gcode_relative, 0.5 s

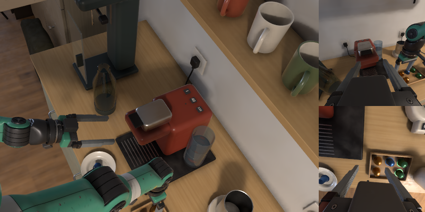R 380 -117 72, 0 0 -100, 0 -100 0, 80. L 323 79 266, 91 -19 -36, -21 -98 0, 68. Base. Camera 135 -366 1146, 35 43 -83, 87 -49 11

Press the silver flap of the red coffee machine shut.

M2
